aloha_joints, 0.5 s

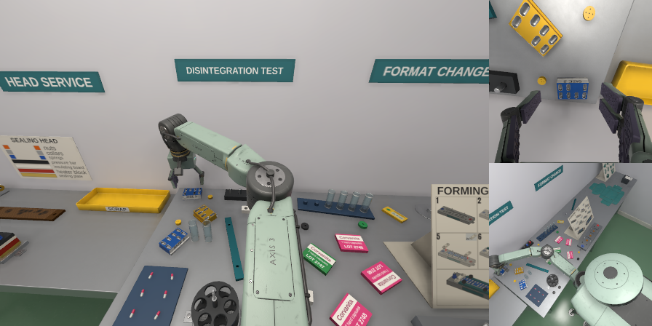R joints 3 104 -88 65 -88 89 -131, 822 332 108, 22 5 -98, -23 97 0, 89. Torso joints 605. Base. Camera 246 15 541, 86 14 -49, 16 -99 0
[0.049, 1.819, -1.540, 1.129, -1.528, 1.556, -2.288, 0.74, 0.605, 0.000, 0.000, 0.000]

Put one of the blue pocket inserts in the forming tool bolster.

[-0.063, 1.776, -1.577, 0.894, -1.556, 1.526, -2.414, 0.74, 0.605, 0.000, 0.000, 0.000]
